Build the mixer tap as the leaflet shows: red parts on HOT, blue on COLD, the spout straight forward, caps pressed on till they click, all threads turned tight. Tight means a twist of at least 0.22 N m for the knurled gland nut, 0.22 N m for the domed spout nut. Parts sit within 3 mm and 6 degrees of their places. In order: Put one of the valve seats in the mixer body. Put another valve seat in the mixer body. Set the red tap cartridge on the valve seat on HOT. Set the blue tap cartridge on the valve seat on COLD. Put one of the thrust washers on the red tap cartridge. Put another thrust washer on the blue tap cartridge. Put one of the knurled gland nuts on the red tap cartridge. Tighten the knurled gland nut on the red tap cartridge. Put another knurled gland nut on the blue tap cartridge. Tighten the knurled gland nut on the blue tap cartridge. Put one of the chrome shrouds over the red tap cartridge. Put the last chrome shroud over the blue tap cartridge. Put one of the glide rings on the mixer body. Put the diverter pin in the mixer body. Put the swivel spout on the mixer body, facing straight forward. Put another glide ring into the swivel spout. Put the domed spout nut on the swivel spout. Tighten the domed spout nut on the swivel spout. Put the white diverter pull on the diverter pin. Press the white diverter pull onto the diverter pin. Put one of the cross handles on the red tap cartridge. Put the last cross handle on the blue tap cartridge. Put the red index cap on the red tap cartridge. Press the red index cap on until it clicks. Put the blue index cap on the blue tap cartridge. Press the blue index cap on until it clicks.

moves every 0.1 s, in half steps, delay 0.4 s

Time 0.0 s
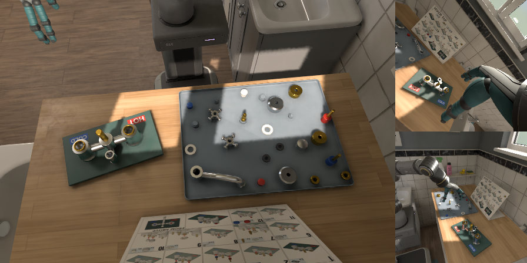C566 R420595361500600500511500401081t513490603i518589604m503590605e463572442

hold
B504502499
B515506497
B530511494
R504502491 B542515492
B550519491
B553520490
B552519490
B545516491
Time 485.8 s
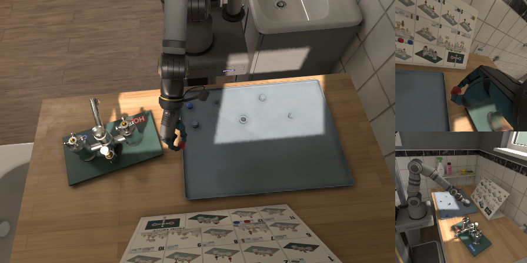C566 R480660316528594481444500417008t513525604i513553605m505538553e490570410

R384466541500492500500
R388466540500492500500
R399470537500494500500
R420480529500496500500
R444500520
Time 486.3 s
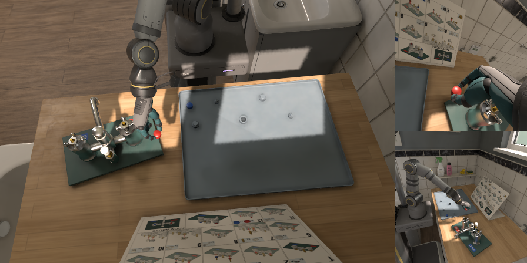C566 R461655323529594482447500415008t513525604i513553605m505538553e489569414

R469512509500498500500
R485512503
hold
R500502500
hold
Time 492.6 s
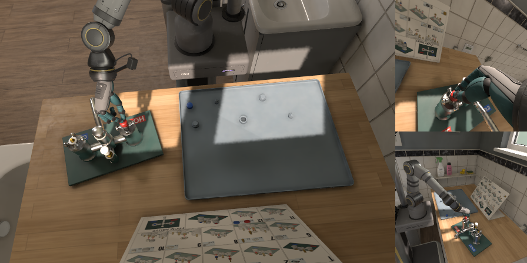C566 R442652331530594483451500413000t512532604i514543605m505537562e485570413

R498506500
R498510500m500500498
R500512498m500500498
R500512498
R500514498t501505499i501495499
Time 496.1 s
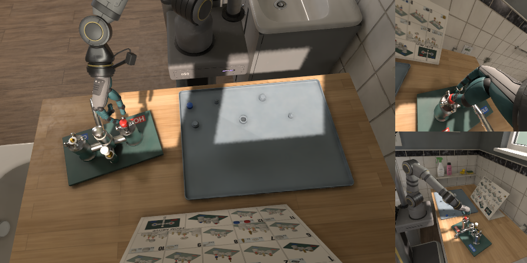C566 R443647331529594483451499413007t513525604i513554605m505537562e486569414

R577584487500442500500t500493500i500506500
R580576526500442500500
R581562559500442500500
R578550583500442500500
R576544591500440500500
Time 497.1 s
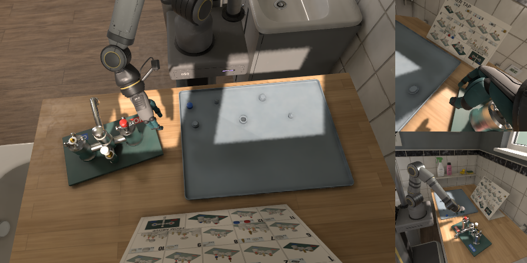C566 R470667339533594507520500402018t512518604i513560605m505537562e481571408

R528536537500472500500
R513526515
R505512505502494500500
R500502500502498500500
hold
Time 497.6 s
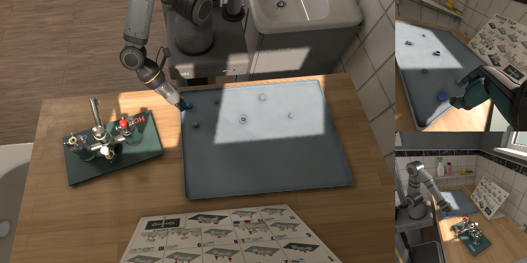C566 R485676357528594519556500417018t512518604i513560605m505537562e481571407

R498500500
R500502500
R504512501
R508522500
R510530502
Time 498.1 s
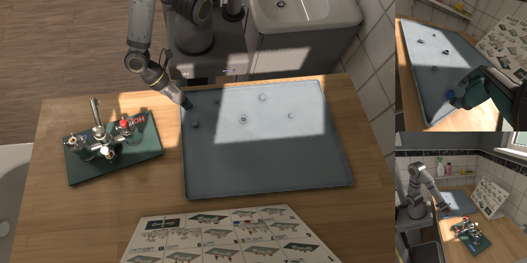C566 R486679359527594520560500420018t512518604i513560605m505537562e480572406

R510532502
R505522503
hold
R500502500
Rt501503500i500498500
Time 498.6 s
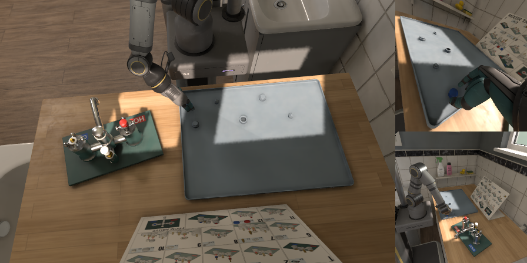C566 R487684359527594520559500420018t512518604i513560605m505537562e477573403

Rt501505500i500496500
Rt500505500i500496500
Rt500504500i500496500
Rt500503500i500496500
Rt500503500i500496500
Rt500499500i500499500
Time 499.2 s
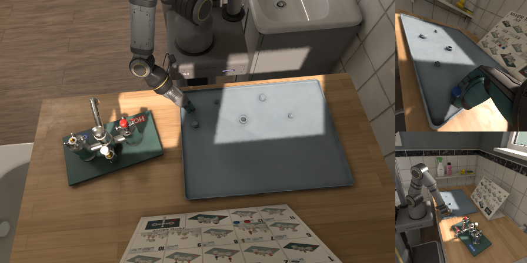C566 R487685360527594520560500420014t513521604i513558605m505537562e477574402

Rt500503499i500496499
Rt500507498i501493498m500500497
Rt501511497i501490497
hold
Ri501490497m500500497
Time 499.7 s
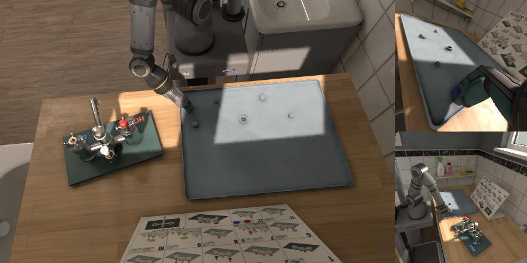C566 R487685360527594520560500420010t513523604i513555606m505537562e477574402

Rt500506499i501494499
Rt500503499i501496499m500500497
Rm500500497
Rt500504499m500500498
R500498498i500497499
R500486498
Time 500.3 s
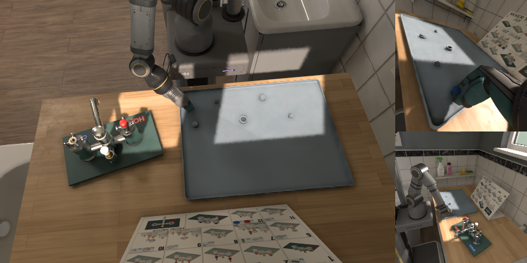C566 R487685360527594520560500420008t513525604i513553605m506537558e477574402

R500470500500502500500
R498446500500510500500
R496426499500518500500
R485406493500526498500
R469398483500530498500t501505499i501494499m500500501
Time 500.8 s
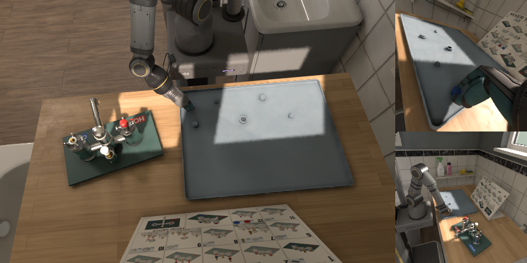C566 R488684359527594520559500420009t513524604i513554605m506537555e478573404

R442410466500532498500t501506499i501493498m500501500
R417428450500534500500t501507499i501492498m500500499
R401448439500534500500t500508498i501492498m500501498
R394458435500536500500t500507498i501493498
R391462436500536500500t500508498i501492498m500500498
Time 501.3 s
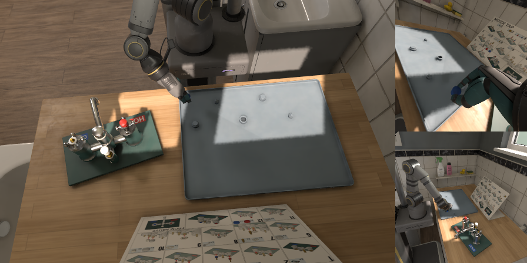C566 R484665358530594515545500411008t513525604i513554605m506537556e491569418

R391464436500536500500t501509497i502491497m500500499
R391464438500534500500t501510497
R390462440500534500500i501490497
R390460442500536502500i501490497
R390460444500536502500
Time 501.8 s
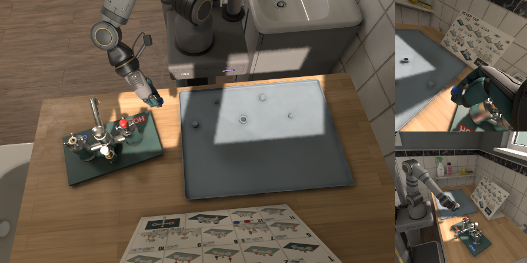C566 R462654344534594507520500402008t512525604i513553605m506538553e484570413

R391460447498536502500
R389458448498536500500
R388456450498536500500e453526471
R390460453500534502500
R393486455500534502500
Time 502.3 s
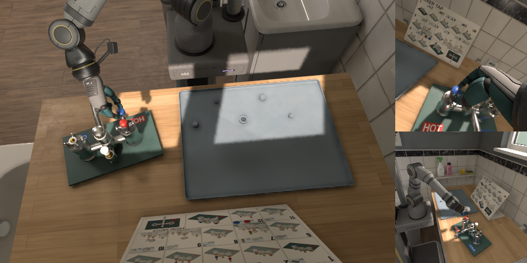C566 R437645331534594498493501400008t513525604i513553605m506538553e474573405

R406516460500534502500
R437552471500532502500
R467570484498528502500
R491570496498520502500
R498554500500514502500
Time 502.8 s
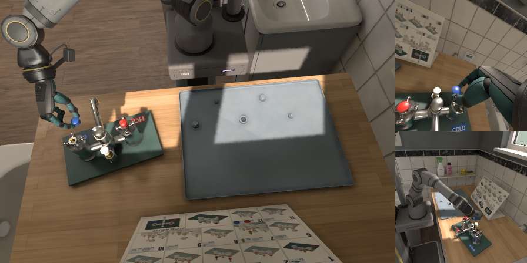C566 R413638321533594489467501406008t513525604i513553605m506538553e464581397

R500532500t501508498i501492498
Rt501505499i501495499
R502504498500500500500t501504499i501496499m500500501
Rm500499502
hold
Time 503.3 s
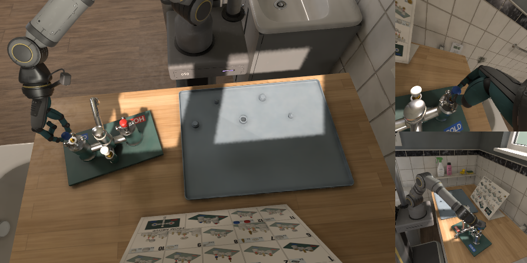C566 R406650318530594483452500412008t513525604i513553605m506538553e462583395

Rm500500502
R500502502
R498504502
R498508502
R500510500
R500510500
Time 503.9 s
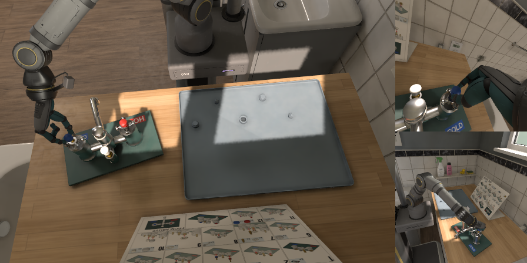C566 R407652318530594483451500413008t513525604i513554605m506537555e462583395

R500510500
R500510500
R500510500
hold
R500506498
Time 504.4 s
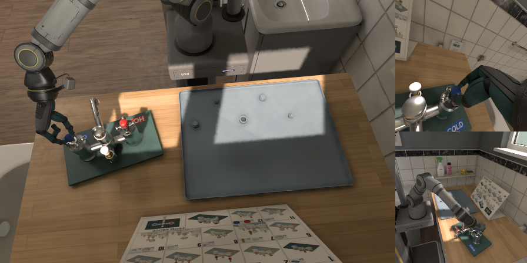C566 R406654319530594483451500413008t513525604i513554605m506537556e461583395

R500504498
R500506498
R500504500
R500506500
R500506500
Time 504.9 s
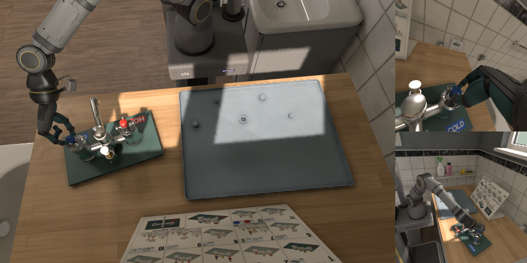C566 R406656319530594483451500413008t513525604i513554605m506537556e461584395

R500506500
R500508498t500505499i500495499
R500508498t500506499i501494499
Ri501493498m500500499
Rt500508498i501492498m500500498
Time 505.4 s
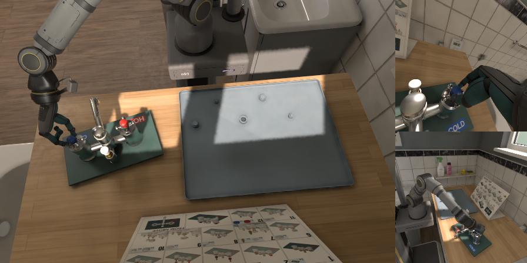C566 R406657319530594483451500413008t513525604i513554605m506537556e460584395

Rt500509498i501491498
Rt500511497i501491497m500500498
R500500498
Rt500510497
hold
hold
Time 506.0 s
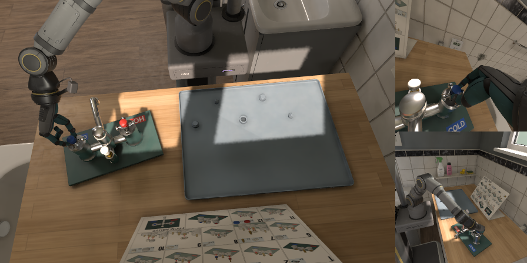C566 R406657319530594483451500413007t513525604i513552605m506537553e460584395

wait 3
R502502498t500505499i500496499
Rt500499500i500501500
hold
Rt500498500i500501500
R500498500t500498500i500502500
R500492500t500497500i500502500
R500486500i500502500
R500484500i500502500m500499503
R502484498i500502500m500500505
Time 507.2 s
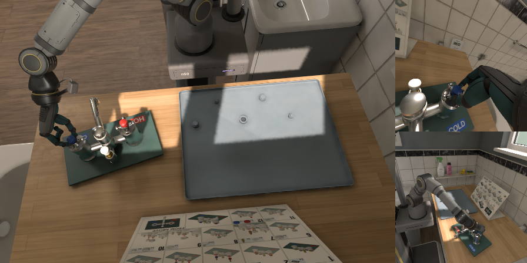C566 R406657319530594483451500413011t512523604i513555605m506537553e460584395

R502486498t500499500i500502500m500500506
R504486499m500500505
R504486499m499500505
R504486499m499500502
R502490498m500500502
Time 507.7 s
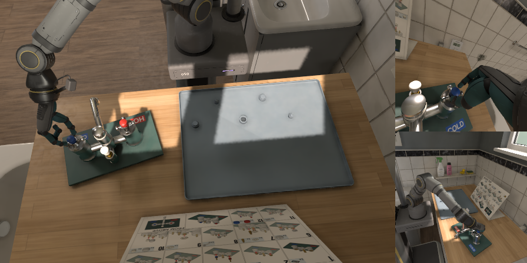C566 R406654319530594483451500413014t512521604i513558605m506537557e461583395

Rm500500501
R500498498
Rt500501500
Rt500504500i500496500
hold
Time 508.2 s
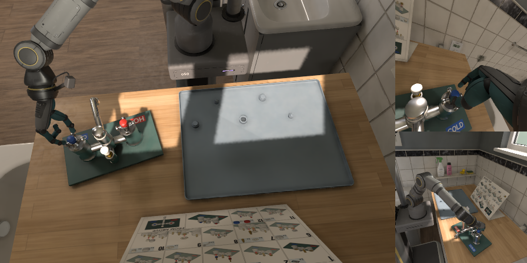C566 R407652319530594483451500413015t512520604i513559605m505537562e462582396

R500498500t500504500
Rt500503500i500496500
Rt500503500i500496500
Rt500503500i500496500
Rt500503500i500496500
Rt500503500i500496500
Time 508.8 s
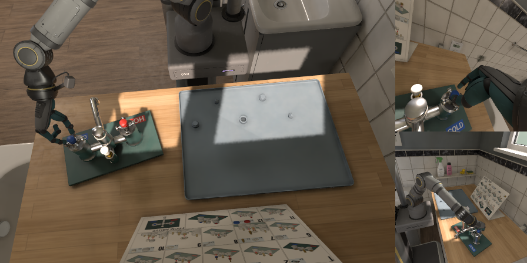C566 R407652319530594483451500413009t512524604i513555605m505537562e462582395

Rt500503500i500496500
Rt500503500i501496500
Rt500503500i501495500
Rt500503500i501495500
Rt500503501i500495500
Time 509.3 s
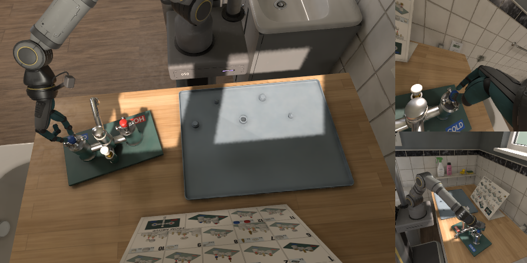C566 R407652319530594483451500413002t513529604i513549605m505537562e462582396

Rt500504500
Rt500504500
Rt500504499i501496499
Rt500505498i501495498m500500498
R500500498m500500497
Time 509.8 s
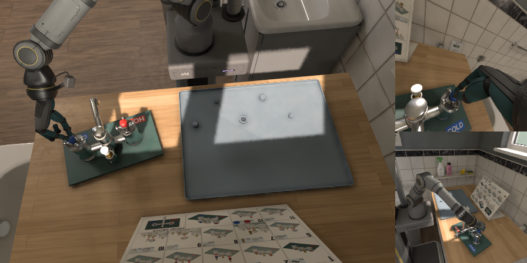C566 R407652319530594483451500413000t513533605i514543606m505537562e462582396

R500502498
R500508498m500500497
R500510500
R500512500
R500512500i501496499
R502514500
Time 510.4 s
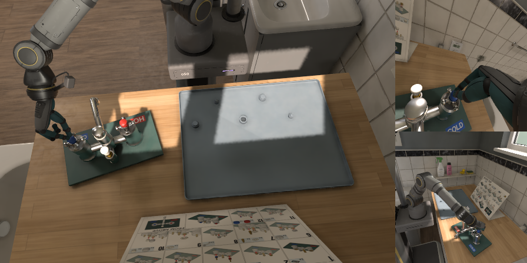C566 R407652318530594483451500413000t512533604i514542605m505537559e462583395

R502518500t501508497i501493497
R502520498t502513495i502488494m500500499
R502524498t502515495i502486494m500500497
R502528500
R498502498500500500500t502511496i502491496m500500499
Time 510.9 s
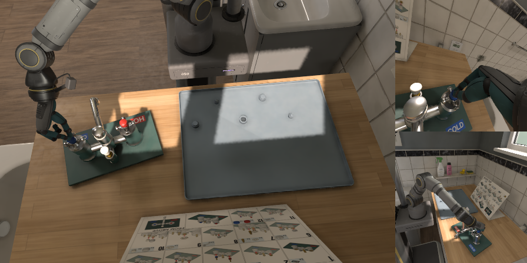C566 R407653319529594482451499413000t512533604i515541605m505537558e461583395

R499500496502500498500t501500499i500502500m500500504
R501502496t500492500i498511501m500499506
Rt500492500i497512500m500500506
R502502500500500500500i498513500m500500504
Ri498512501
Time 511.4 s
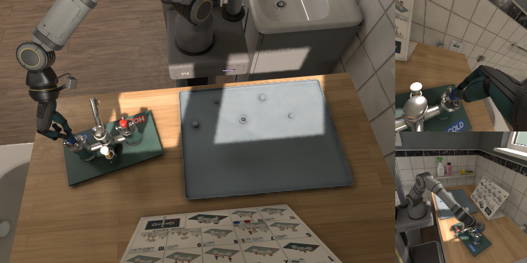C566 R407653319529594483451499413000t512533604i515541605m505537556e461583395

R500498498i499505501
R500486500i500500501
R500474500
R500474500
hold
